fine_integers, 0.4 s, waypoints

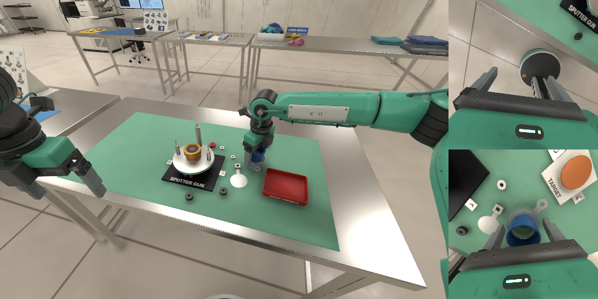R 591 -131 48, -1 1 -100, 69 -73 -1, 84. L 347 299 207, 0 0 -100, 0 -100 0, 110. Camera 138 -2 503, 74 -2 -68, -3 -100 0
59051,-13118,4829,-29115,-11596,56,8373,34687,29910,20682,31415,15,-30,11000

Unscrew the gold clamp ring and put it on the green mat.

58996,-11578,11498,-30238,-8210,53,7074,34655,29892,20704,31421,16,-13,11000
